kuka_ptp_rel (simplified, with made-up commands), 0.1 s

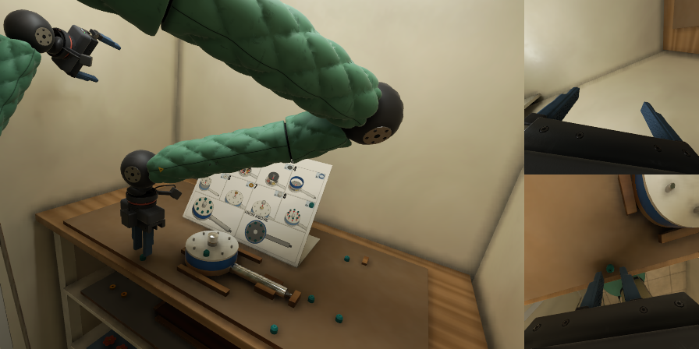R joints 55 62 -107 134 -138 71 118, 383 -255 49, 0 0 -100, -58 -81 0, 30. L joints 13 -5 -29 136 -11 -73 65, 665 -44 473, 93 -31 -22, 0 58 -82, 110. Torso joints 924. Base. Camera -244 -488 486, 95 -6 -32, -2 -99 12

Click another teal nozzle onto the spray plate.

R: PTP_REL {A1 -0.27, A2 -0.29, A3 0.02, A4 -0.45, A5 -0.18, A6 -0.20, A7 0.01}
